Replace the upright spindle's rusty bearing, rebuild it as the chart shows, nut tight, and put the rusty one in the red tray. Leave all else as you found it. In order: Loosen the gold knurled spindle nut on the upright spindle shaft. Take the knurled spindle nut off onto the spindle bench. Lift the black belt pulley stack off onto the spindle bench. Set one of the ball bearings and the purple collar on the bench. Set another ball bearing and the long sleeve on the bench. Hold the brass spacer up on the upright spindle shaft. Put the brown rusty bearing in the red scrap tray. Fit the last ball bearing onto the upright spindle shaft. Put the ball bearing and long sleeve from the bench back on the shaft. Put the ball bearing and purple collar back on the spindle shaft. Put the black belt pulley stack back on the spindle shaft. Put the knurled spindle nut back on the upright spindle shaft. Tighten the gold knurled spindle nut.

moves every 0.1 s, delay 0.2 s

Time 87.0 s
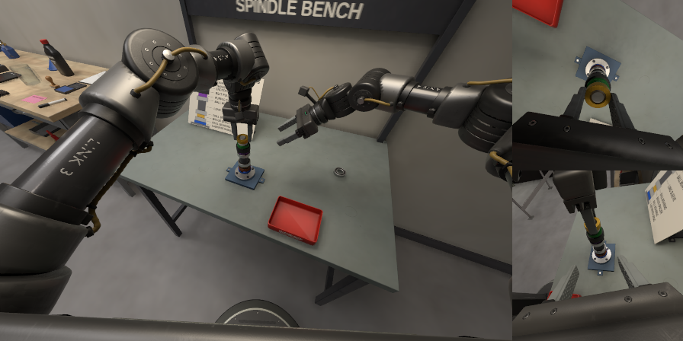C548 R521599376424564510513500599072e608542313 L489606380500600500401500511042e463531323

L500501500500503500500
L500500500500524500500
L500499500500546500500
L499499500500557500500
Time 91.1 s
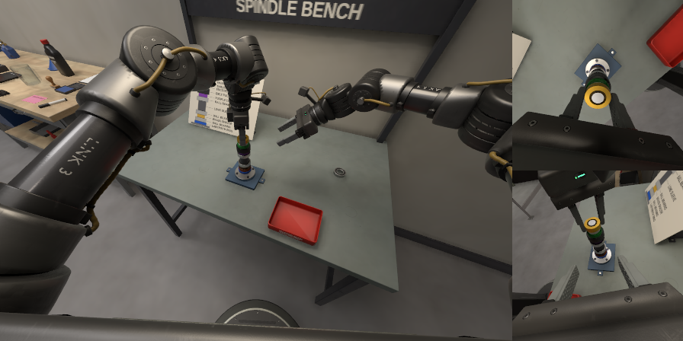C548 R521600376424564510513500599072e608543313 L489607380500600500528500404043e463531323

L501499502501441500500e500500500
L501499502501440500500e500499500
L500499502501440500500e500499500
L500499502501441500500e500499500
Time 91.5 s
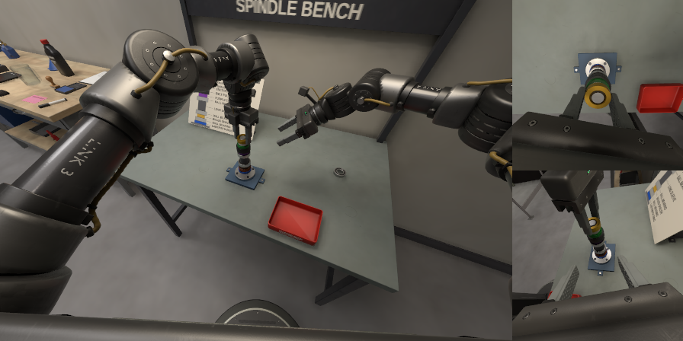C548 R521599376424564510513500599072e608543313 L489607380500600499585500447043e463531323

L500499502501441500500e499499500
L500499503501440500500e501501500
L500499502500440500500e503499499
L499499502500440501500e502499499
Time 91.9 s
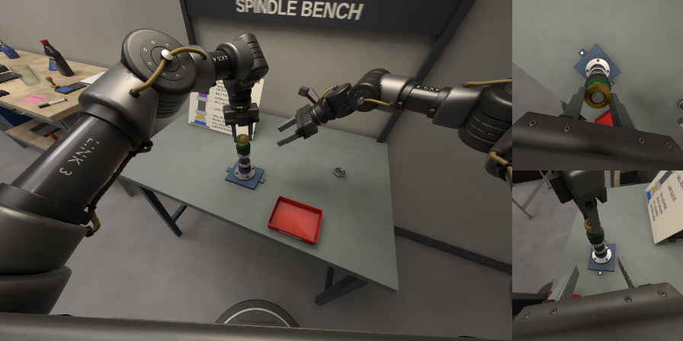C548 R521599376424564510513500599072e608542313 L489607380500600500592500538043e462531323

L499499502500441501500e501498499
L499499502500441501500e501498499
L499499502500440501500e502500499
L499499502500440501500e502503500
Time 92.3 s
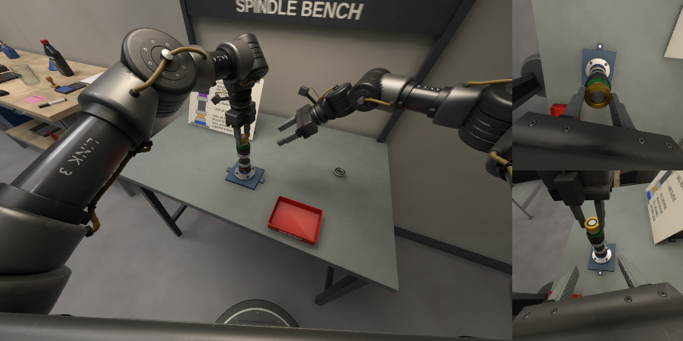C548 R521599376424564510513500599072e608542313 L490607380500600500543500590043e462530323

L499499501500440500500e503501500
L499499501500440500500e501500500
L499499501500440500500e500501500
L499499501500440500500e499500500
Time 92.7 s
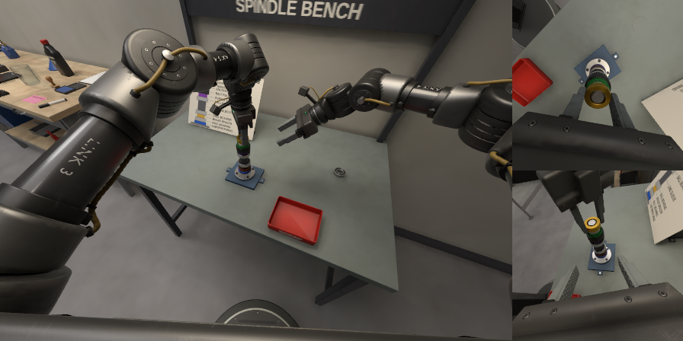C548 R521599376424564510513500599072e608542313 L489607380500600500462500592043e462531323

L499499500500440500500e500500500
L499499500500443500500e501500500
L499499500500460500500
L500499500500479500510
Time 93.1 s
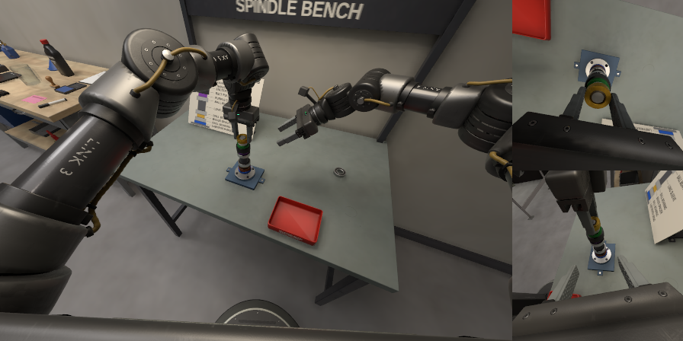C548 R521600376424564510513500599072e608542313 L489607380500600500403500522043e462531323

R500500500 L500499500500493500508
L500499500500503500500
L500500500500524500500e495491499
L500500500500546500500
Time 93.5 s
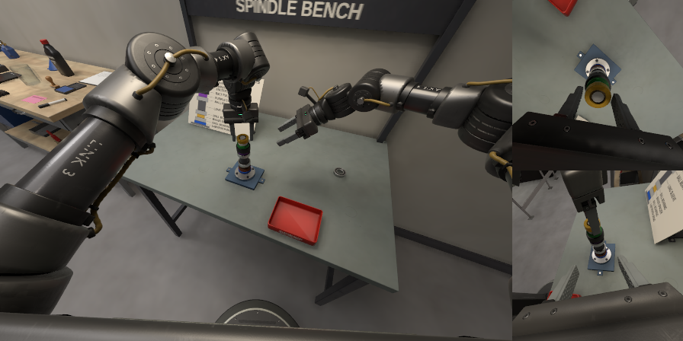C548 R521600376424564510513500599072e608543313 L489607380500600500400500495051e463532323

L499500499500557500500
L499500499500559500500e497494499
L500499500500559500500e499500500
L500500500500559500500
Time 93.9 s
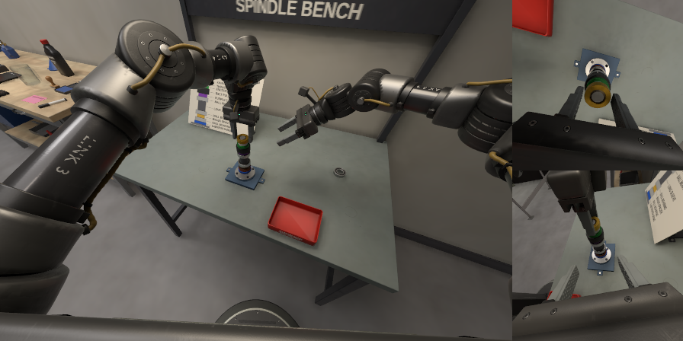C548 R521600376424564510513500599072e608543313 L489607380500600500417500555051e461527322

L500500500500559500500e500499500
L500500499500558500500e501502500
L500500500500559500500e501503500
L500500500500560500500e501501500
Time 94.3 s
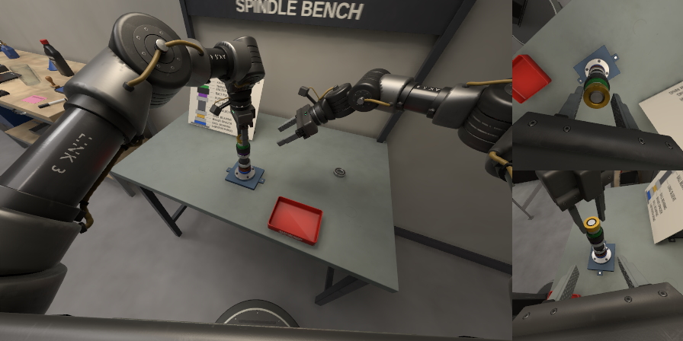C548 R521600376424564510513500599072e608543313 L489607380500600500487500599051e461527322

L500500500500559500500e500499500
L500500499500559500500e500499500
L500500500500559500500e500498499
L500500500500559500500e500500500
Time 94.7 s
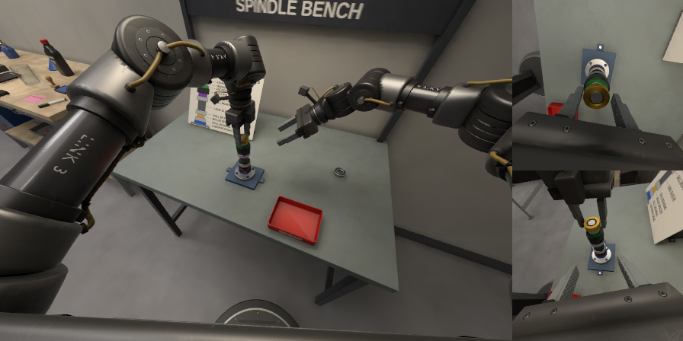C548 R521600376424564510513500599072e608542313 L489607380500600500566500575051e461527322

L500500500500559500500e500501500
L500499500500560500500e499500500
L500499500500560500500e499500500
L500499500500560500500e499500500
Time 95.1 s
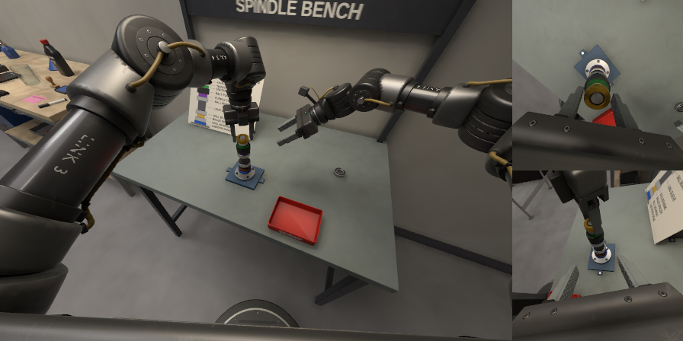C548 R521600376424564510513500599072e608543313 L489607380500600500599500511051e461527322

L500500500500559500500e499500500
L500500499500559500500e499500500
L500500500500559500500e499500500
L500500500500559500500e499500500
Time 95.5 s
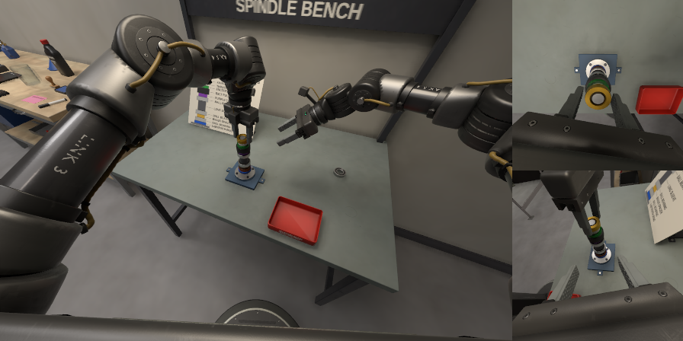C548 R521600376424564510513500599072e608543313 L489607380500600500574500432051e461527322

L500500500500559500500e499499500
L500500500500560500500e499499500
L499499500500559500500
L499499500500555500482
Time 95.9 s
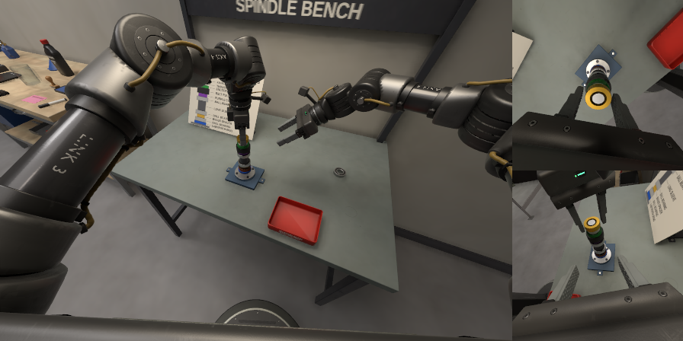C548 R521600376424564510513500599072e608543313 L489607380500600500498500400051e461526322

L499499499500535500500
L500500499500514500500
L501500500500503500500
hold
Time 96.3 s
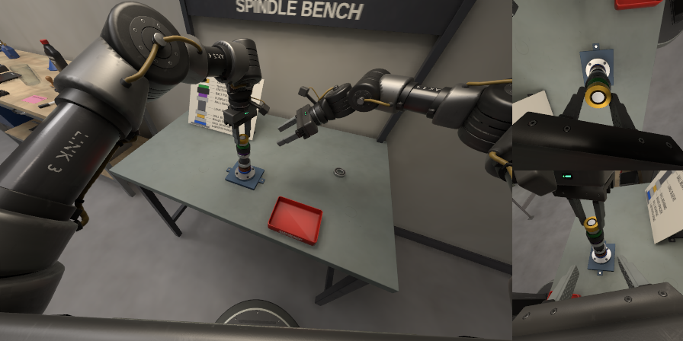C548 R521600376424564510513500599072e608543313 L489607380500600500432500427043e460523321

hold
hold
hold
L501500501500476500500
L501500501500453500500
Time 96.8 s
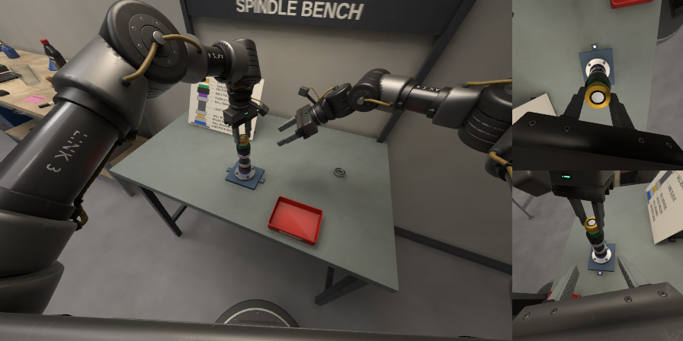C548 R521600376424564510513500599072e608543313 L489607380500600500430500429042e460523321

L501500501500443500500e504518504
L501500501500441500500
L501500501500441500500
L501500501500440500500e503508501
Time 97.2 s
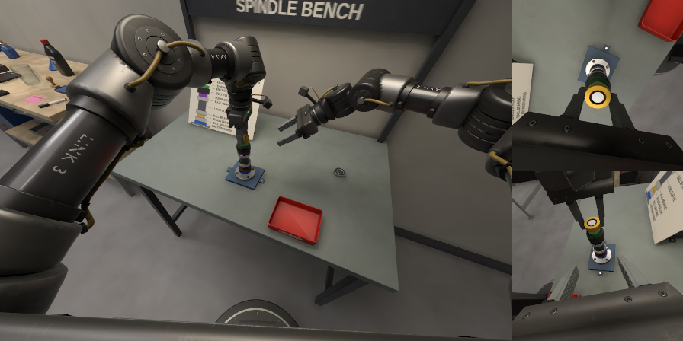C548 R521599376424564510513500599072e608542313 L489606380500600500485500401042e461527322

L501500501500441499500e500502501
L501500502500440500500e499500500
L501500502500441500500e500501500
L501500502501441500500e499500500
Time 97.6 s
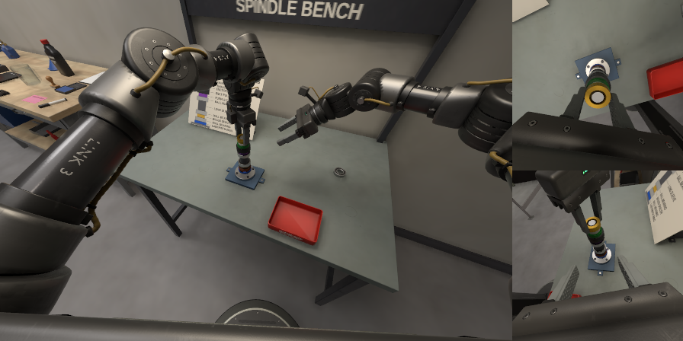C548 R521599376424564510513500599072e608543313 L489607380500600500572500430042e463531323

L500500502501441500500e499498500
L500500502501441500500e500500500
L500500502501441500500e501500500
L500500502501441500500e501499500
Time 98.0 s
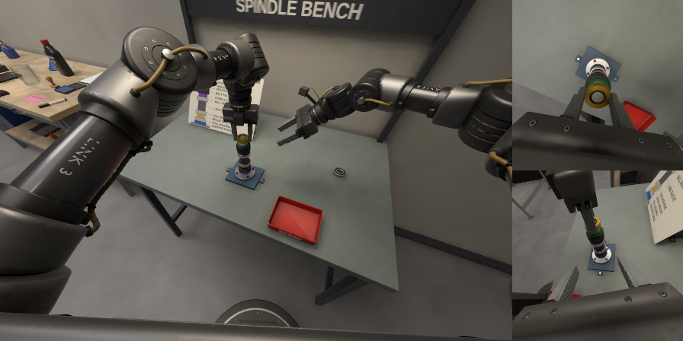C548 R521599376424564510513500599072e608542313 L489606380500600500600500507042e463530323

L500500502501440500500e500499500
L499500502500440500500e500500500
L499500502500440500500e500500500
L499500502500440500500e501500500
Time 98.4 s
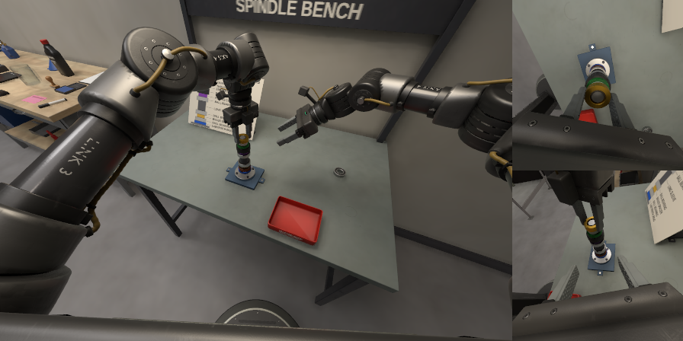C548 R521599376424564510513500599072e608542313 L490606380500600500570500572042e462530323

L499500502500440501500e501502500
L499500502500440501500e500501500
L499500501500440500500e500499500
L499500501500441500500e500499500
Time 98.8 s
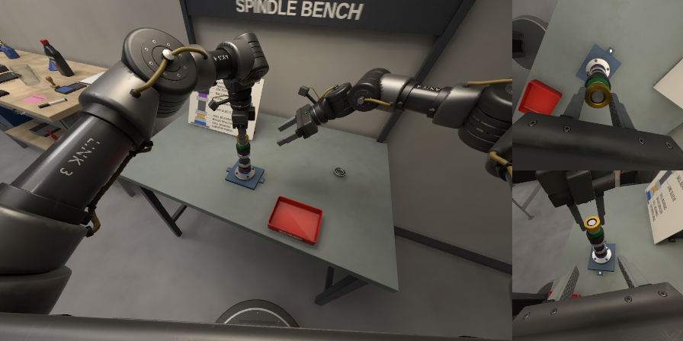C548 R521600376424564510513500599072e608543313 L490606380500600500482500598042e463531323

L499500501500440500500e501500500
L499500501500440500500e501500500
L499500500500441500500e501500500
L499500500500444500500e501500500
